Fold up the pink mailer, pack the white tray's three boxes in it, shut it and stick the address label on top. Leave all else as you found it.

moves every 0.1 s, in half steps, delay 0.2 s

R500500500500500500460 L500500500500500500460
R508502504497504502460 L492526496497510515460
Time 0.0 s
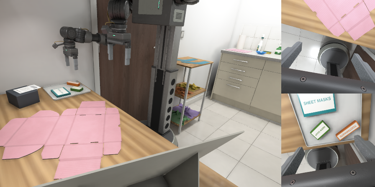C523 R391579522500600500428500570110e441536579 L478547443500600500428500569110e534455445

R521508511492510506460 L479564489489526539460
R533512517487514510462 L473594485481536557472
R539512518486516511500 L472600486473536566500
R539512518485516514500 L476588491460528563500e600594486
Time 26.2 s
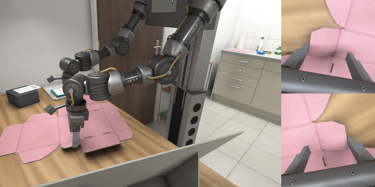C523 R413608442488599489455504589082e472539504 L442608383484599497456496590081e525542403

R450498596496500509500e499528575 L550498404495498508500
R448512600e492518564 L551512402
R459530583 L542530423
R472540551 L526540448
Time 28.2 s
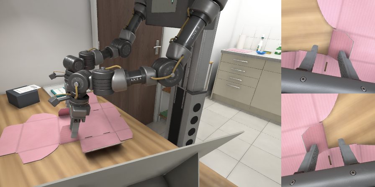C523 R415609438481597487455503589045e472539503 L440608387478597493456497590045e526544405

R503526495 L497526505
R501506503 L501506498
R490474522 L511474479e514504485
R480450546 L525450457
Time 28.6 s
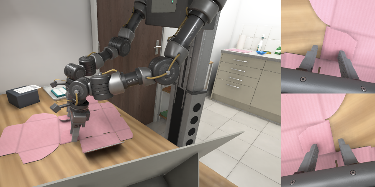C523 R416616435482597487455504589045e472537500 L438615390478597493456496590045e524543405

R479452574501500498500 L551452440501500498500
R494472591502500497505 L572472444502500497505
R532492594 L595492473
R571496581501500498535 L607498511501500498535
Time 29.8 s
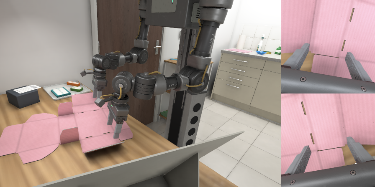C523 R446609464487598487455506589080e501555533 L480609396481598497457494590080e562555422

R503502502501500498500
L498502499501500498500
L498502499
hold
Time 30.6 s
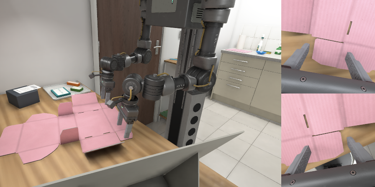C523 R454612468489599488455506589080e506555537 L488612400484599498456494590080e568556425

R505522492 L496520507
R509510487 L493510515
R509502487 L494502517
hold
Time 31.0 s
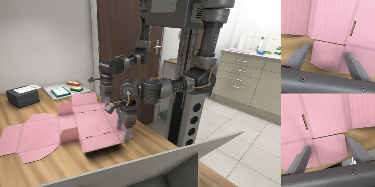C523 R455617466491599490455506589080e505555534 L487617401486599500456494590080e567556421

R504492491 L496494509
R504480491 L495482508
R506468487 L492468512
R510460485494498501500 L492460516501500503500
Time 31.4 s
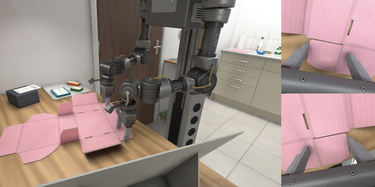C523 R455617465491599491455504589082e504555534 L487617402487599499456495590082e568556421

R512458481495498504500 L489458521498500506500
R513458475494500506500 L488460526499500509500
R502464497494500510463 L498466503498500511463
R478474538492500512500 L520476461494500513500
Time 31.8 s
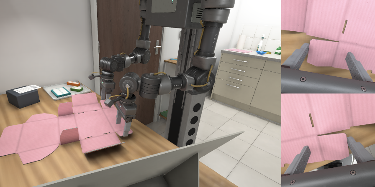C523 R456611464490599490455504589082e504555535 L486610403486599497456496590082e567556424

R457490582495500511500 L540490419494500510500
R447504601 L553504399494500506500
R456520591 L548522414
R466536568 L536536433
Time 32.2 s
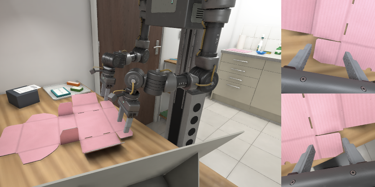C523 R452605472482598487455503589046e506555545 L490605395479597494456496590056e572555427

R480546535 L519546460e515500465
R492552512e486498517 L506552483500500500500e526498448
R500542496e477498514 L497544505
R509524482e480498506 L491524521
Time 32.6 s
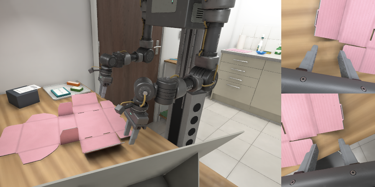C523 R446612483482597487455504589045e509555547 L496612383478597493456497590045e574555423

R515492474 L486490529
R517460470 L485458531
R519440462 L481440538
R526440448 L474442552
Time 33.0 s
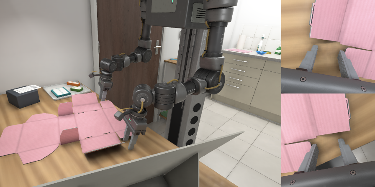C523 R447615481482597488455503589043e506555547 L494615386478597493456497590043e575555421

R533456438 L467456562
R536472428 L462474571
R534490429500500500500 L462490566
R535508430 L462508566
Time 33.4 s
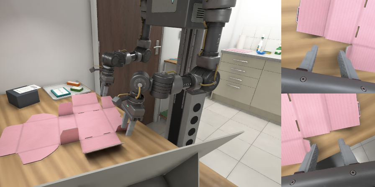C523 R452605472482597487455503589045e503555544 L490605396478597493456497590045e573555425

R532530442 L471530557
R525544454 L477544547
R517550470 L485550531
R509546482 L491548518
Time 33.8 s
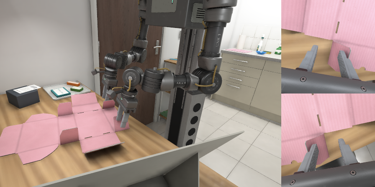C523 R458607459481597487455503589045e497554538 L484607407478597493456497590045e572555415

R505534492 L496536509
R502518497
R495490511 L505490492
R484460532 L515458469
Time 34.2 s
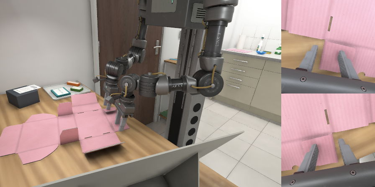C523 R460615456481597487455503589045e496554536 L482615411478597493456497590045e571555410

R483448553500500500460 L517446440
R494460561502500501460 L509456416501500498500
R515480557503500499460 L479480411500500496515
R531490548 L439500418
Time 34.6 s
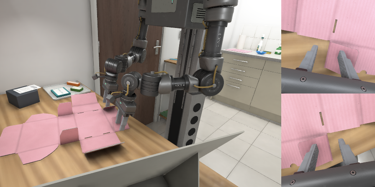C523 R458609462482597487455504589034e500555542 L484609404478597494456496590045e571555419

R543494533503500499500 L411510446499500497540
R551498521 L410516478498500499540
R556502510504502500500 L419518508497498498538
R558506499 L423518517496498500500
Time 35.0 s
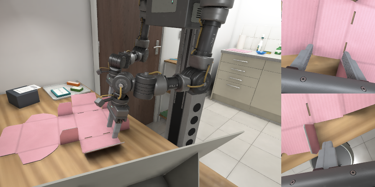C523 R464607470482598488455502589000e501554550 L473609391480598494456497590079e555554414

R547510490 L433516516
R528516482 L442514513497500501500
R512514481503500499500 L463508510498500499500
L481502504
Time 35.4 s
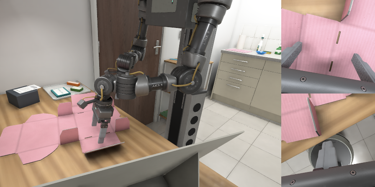C523 R473608470481598490456501590000e497554551 L459612394481598492455499590110e544551407

hold
L502500501
hold
hold
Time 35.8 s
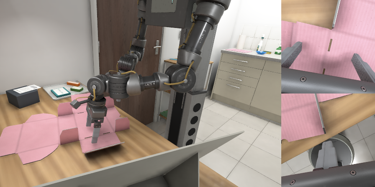C523 R474609468481598491456500590000e496554550 L455613394482598491455500590110e542550407

hold
R494502494498500503500 L501516498
R490504489496500507500 L504532498
R488506490 L504540498
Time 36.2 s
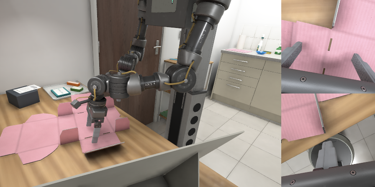C523 R474609468481598491455500590000e496554550 L456613394481598491455500590110e542550407

R488504492 L502538497
R484504492 L501528498
R475502487502500497500
R470494483
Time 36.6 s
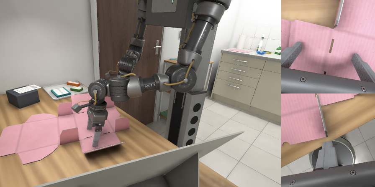C523 R473610466478597489455500590000e493553549 L456617394481598491455500590110e541549405

R471480482 L501528498
R470472483501500498500
R467468481
R464470479501500498500
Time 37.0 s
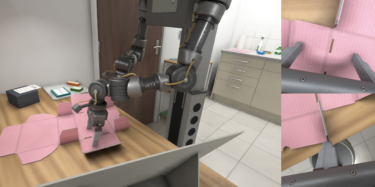C523 R469608465480597490455500589000e496554545 L456617394481598490455500589110e541550405

R459472476501500498500 L503528499501502498500
R453476473
R447480471501500498500
R444486469
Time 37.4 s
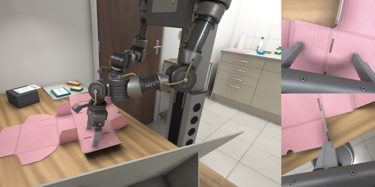C523 R464603462482598491455500589000e497554541 L456617394481598490454500589110e541550405

R440492468499500497500
R441502469499500497500
R441508469502500497500 L503528499500504500500
R441520469 L504530498494504510500
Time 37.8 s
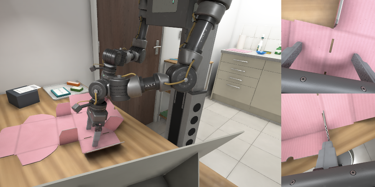C523 R454599457483598491455500589000e495554530 L456617394480598490454500589110e541550405

R445528472502500497500 L504530498487504525500e553506462
R462528481 L503532499483504534500
R474522488501500498500 L504534500483504534500
R459494479500500504500 L506536499489504521500
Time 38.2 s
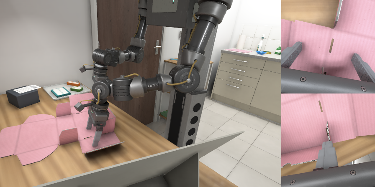C523 R445600452485598492455501589000e491552522 L456617394470594484454500589110e549550400

R426470460496500509500
R394466444493500515500 L503538499501504498500
R390474439491500513500
R517510506502500497500 L496504495500500500500
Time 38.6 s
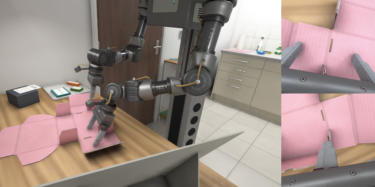C523 R436597448481598491455500589000e484549517 L456616394457587478454500589110e554550396

hold
hold
R502496504
hold
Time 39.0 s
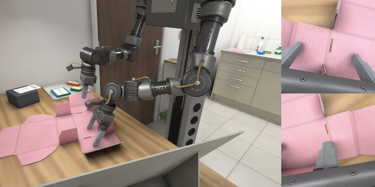C523 R436597447482598491455500590000e486550518 L455616394458588478453500589110e554551396

hold
R460492481497498505500 L498512499
R419484460492498512500 L498516499
R386484444491498518500
